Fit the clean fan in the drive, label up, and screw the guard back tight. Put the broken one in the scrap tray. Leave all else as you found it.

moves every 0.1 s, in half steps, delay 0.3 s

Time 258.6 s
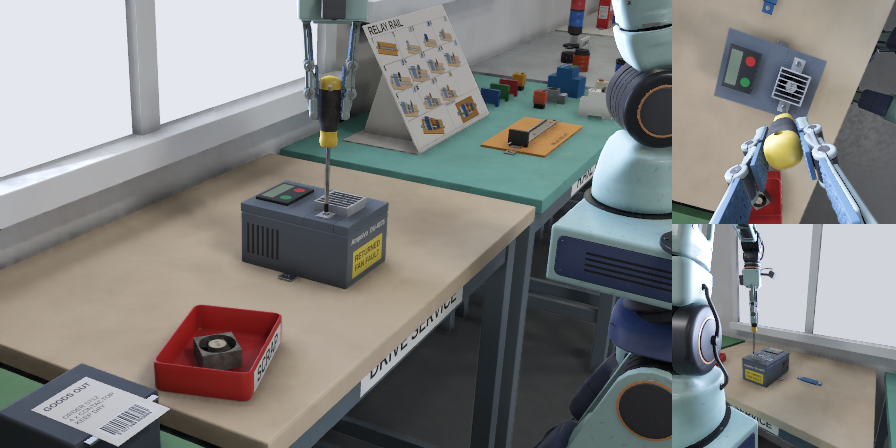C521 R500580572500600504600500495031e585488563

R497508497501616502500
R497506497501604502500
R497496499501540502500
R500486500501468502500
R501484502499418503500
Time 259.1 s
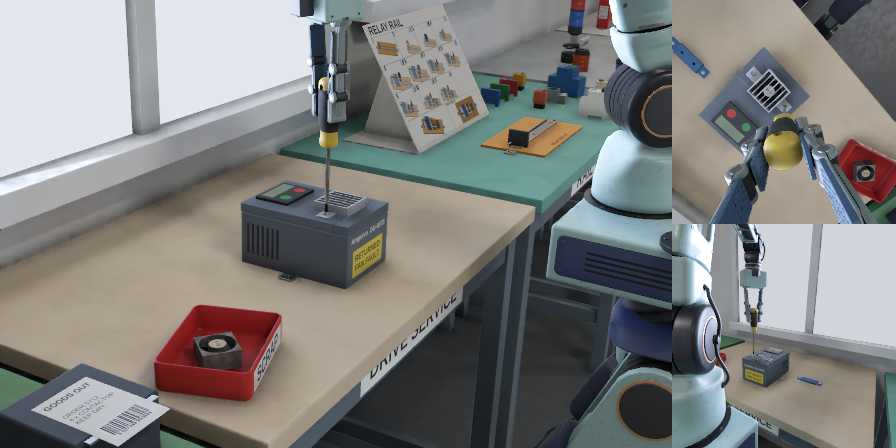C521 R500580572504600502545500410031e582489561

R503494501500392500500
R501502502500384500500
R499502503500384500500
R502500504500382500500
R501500502500382500500
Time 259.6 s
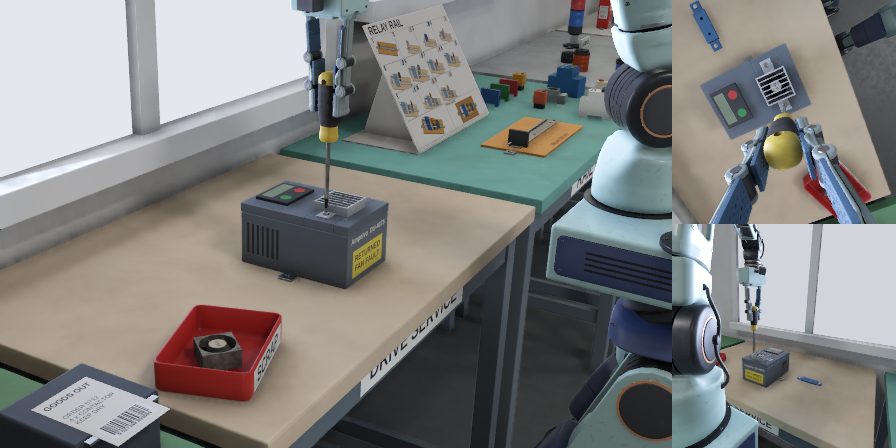C521 R500578572502600503584500446031e584488562

R499500503499382498500
R498500501499384498500
R498500501500382500500
R498500501500382500500
R498500501500382500500
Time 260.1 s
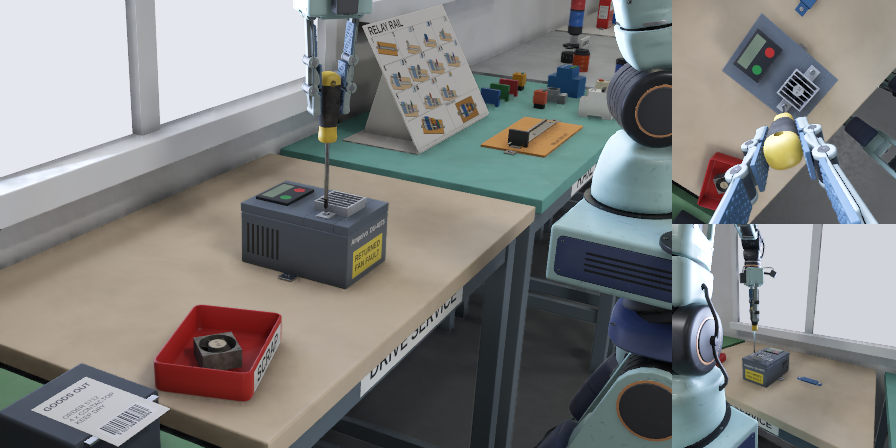C521 R500579573498600503586500552031e586487564

R497502499500382500500
R499500498500382500500
R500500500500382500500
R498500501500382500500
R499500498500382500500
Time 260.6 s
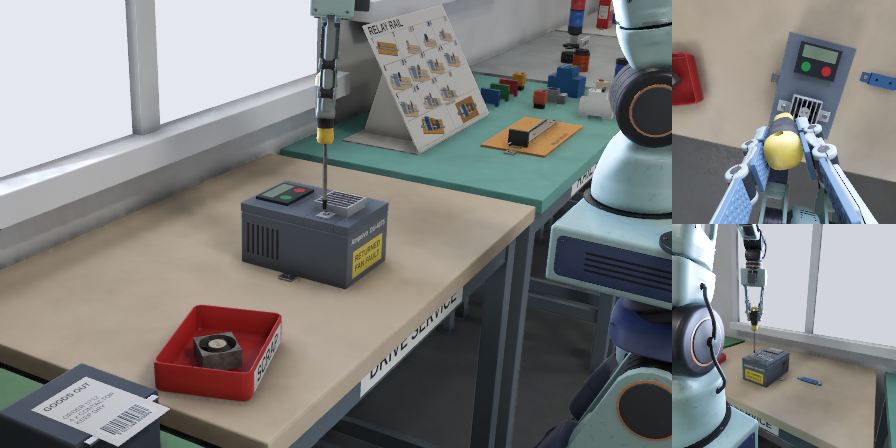C521 R499579573496600500491500600031e587487566

R500500496500382500500
R501500497500382500500e492504501
R502502499500382500500
R501502497500392500500
R500508500500434500500
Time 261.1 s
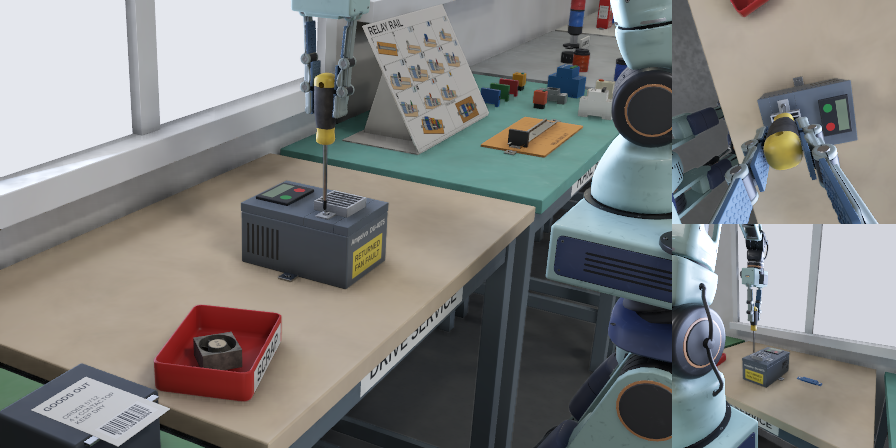C521 R499579572499600497406500534031e586488568

R500514500500476500500
hold
R500508500
hold
hold
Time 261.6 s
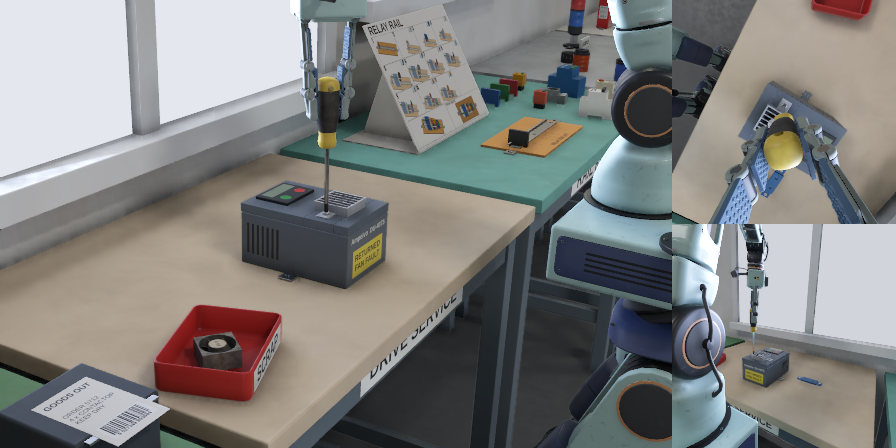C521 R500580572501600497404500471031e584488569

R498508501500548500500
R497508503500596500500
R497508503501614502500
R497508503501616502500
R497508503501616502500
R497508503501616502500
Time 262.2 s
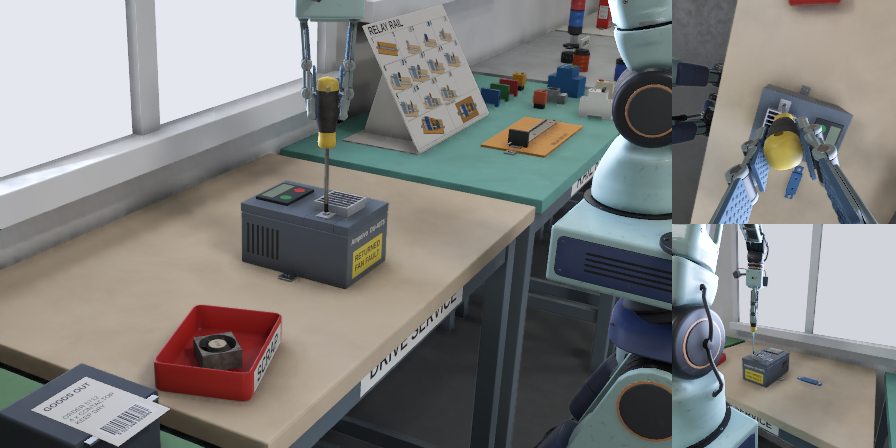C521 R499580572500600496400500506031e584488569

R499508503503616501500
R499508503503616501500
R500508504503616501500
R500508504503616501500
R502508504503618501500
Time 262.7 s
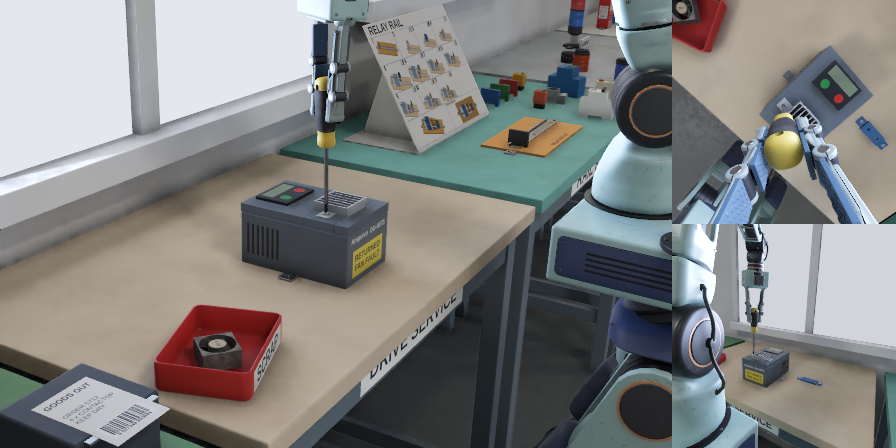C521 R499580572497600498458501591031e586488566

R501508502503616501500
R503508501503614501500
R503508501502616499500
R500508500500616500500
R499508498500618500500
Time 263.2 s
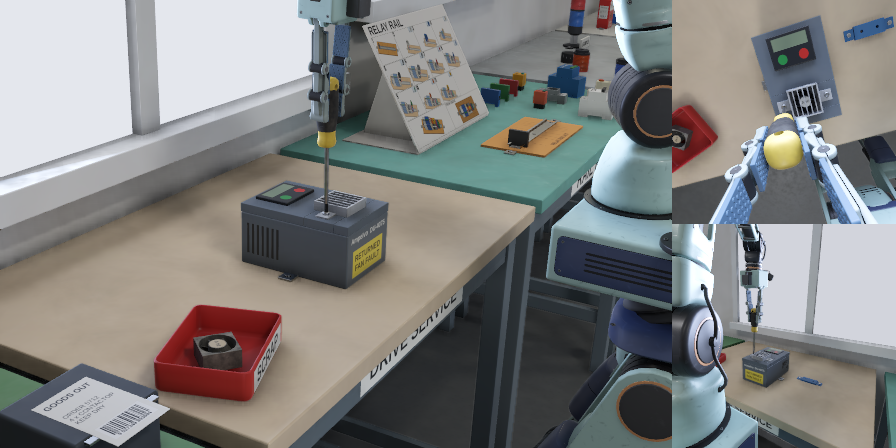C521 R500580573497600502560500580031e586487564

R499508498501616502500
R499508498501616502500
R498508496501616502500
R497508497501616502500
R497508497501616502500
